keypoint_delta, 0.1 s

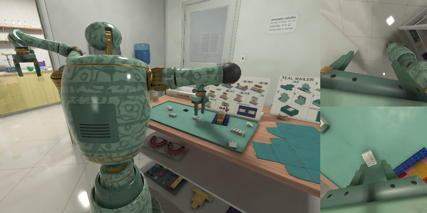R 255 394 938, 1 100 0, 87 -1 50, 48. L -813 118 950, 0 100 0, 100 0 -7, 110. Base. Camera 453, -1 34 94, 100 2 0

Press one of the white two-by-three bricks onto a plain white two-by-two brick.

R488508503505501492494501508 L500500500 B500500500
